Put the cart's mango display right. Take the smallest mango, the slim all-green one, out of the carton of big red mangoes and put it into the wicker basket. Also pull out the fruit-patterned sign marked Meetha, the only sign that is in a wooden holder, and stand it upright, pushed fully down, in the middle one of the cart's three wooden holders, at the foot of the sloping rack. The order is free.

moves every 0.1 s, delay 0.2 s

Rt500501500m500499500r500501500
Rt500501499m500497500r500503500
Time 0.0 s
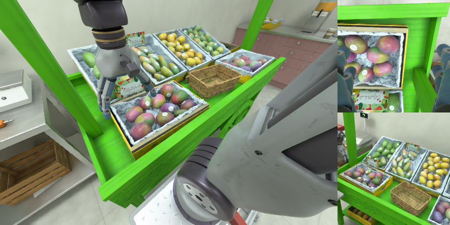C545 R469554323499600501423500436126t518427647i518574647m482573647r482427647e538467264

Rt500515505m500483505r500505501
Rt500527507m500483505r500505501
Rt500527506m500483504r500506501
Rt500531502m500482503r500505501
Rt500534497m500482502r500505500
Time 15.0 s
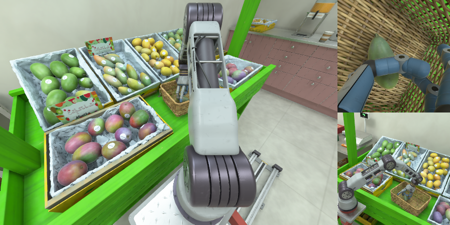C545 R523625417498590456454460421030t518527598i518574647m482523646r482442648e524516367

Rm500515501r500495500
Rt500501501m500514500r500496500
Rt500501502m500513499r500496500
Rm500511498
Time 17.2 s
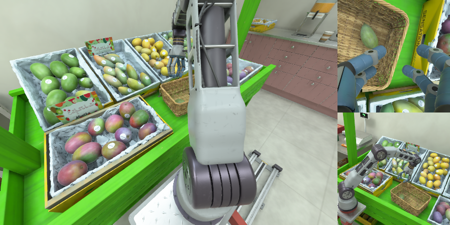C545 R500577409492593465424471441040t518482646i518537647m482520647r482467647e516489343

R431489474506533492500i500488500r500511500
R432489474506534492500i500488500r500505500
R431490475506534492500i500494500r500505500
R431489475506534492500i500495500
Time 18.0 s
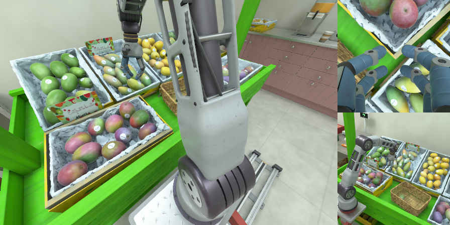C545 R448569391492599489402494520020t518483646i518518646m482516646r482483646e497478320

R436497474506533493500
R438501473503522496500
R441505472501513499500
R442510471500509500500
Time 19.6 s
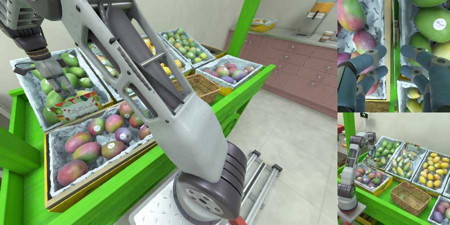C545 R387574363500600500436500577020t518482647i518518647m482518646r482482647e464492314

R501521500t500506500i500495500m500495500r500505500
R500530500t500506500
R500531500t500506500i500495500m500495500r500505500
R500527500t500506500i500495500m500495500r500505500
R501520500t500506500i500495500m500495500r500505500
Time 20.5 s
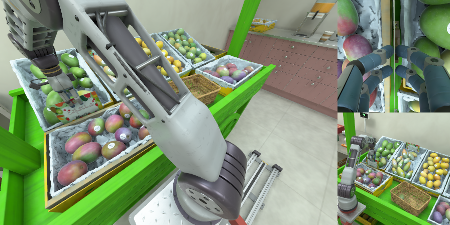C545 R387589363500600500436500577000t518494647i518509647m482508647r482492647e461495316

Rt500508496i500491495m500492496r500508496
R499495500t500513493i500482491m500484491r500516491
R499485500t500519489i500473484m500474485r500525485
R500474500t500521487i500470482m500471482r500528482
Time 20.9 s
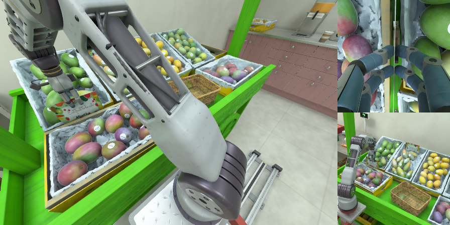C545 R387589363500600500436500577000t518496646i518508646m482507646r482494646e461495316

R500467500
R501463501i500470481m500472482
R504462502501500500500
R513463505504500500500
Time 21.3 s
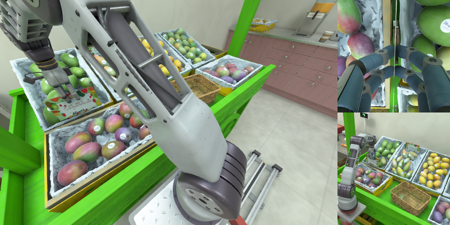C545 R387577363500600500436500577000t519497646i518507646m482506646r482495645e464492314

R524464509507500499500
R533465513509501499500
R537467516509501499500
R541471519509500499500
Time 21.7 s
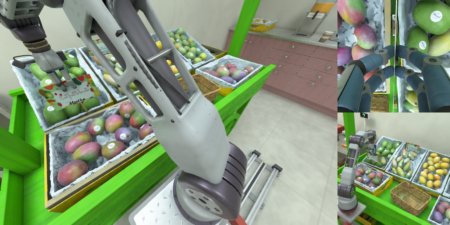C545 R396562366501600508437494577000t519497646i518507646m482506645r482495645e472485310

R544479524507500499500
R548486530506500499500
R552495537504501499500
R555498540503500499500
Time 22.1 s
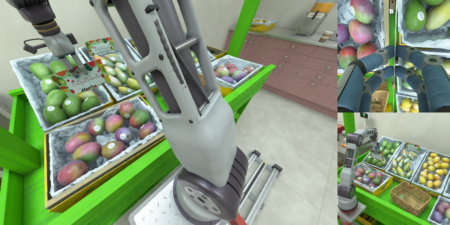C545 R411554374501598518437487576000t519497646i518507646m482506645r482495645e485477307

R557500541503500499500
R557500541503500499500
R556501541503501500500
R556501541503501500500
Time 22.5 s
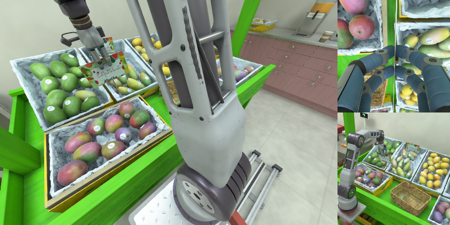C545 R433553390502597522437484576000t519497646i518507646m482506645r482495645e495474309

R557500541503500499500
R555501540503500499500
R552502538503500499500
R546505534503500500500
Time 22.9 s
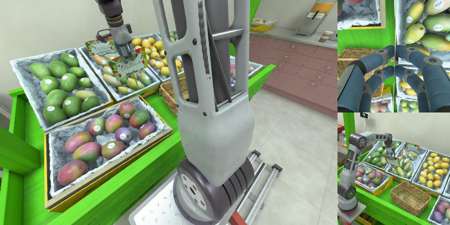C545 R456553406503597526437482575000t519497646i518508646m482506645r482495645e503474313

R539511529
R532518525
R527524521501501499500
R524529519
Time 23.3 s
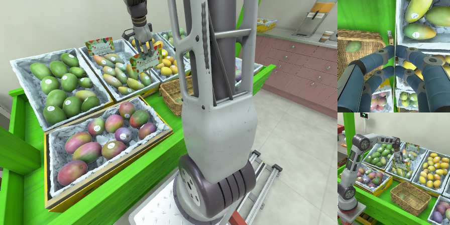C545 R475557420502596528437480575000t519497646i518508646m482506645r482495645e507475319

R521531516
R518530514
R514525511
R509518508
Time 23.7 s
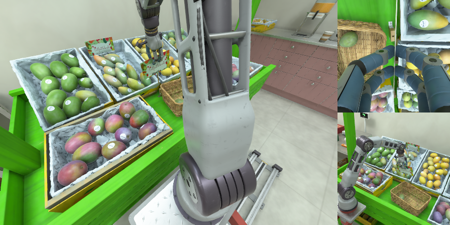C545 R483567427503596529437480575000t519497646i518508646m482506645r482495645e508478325

R505508504
hold
hold
hold
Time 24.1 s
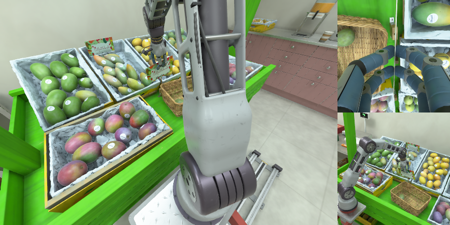C545 R486573430504596529437480575000t519497646i518508646m482506645r482495645e509480328

R500503501
R500507503
R500509503
R500507501
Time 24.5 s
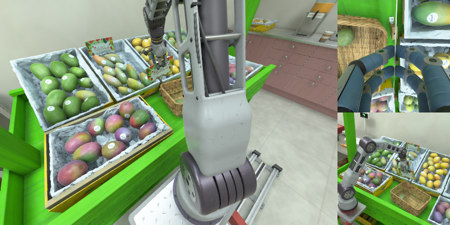C545 R486575430504596529437480575000t519497646i518508646m482506645r482495645e508480329

R500505500
R500504500
R500503500
hold
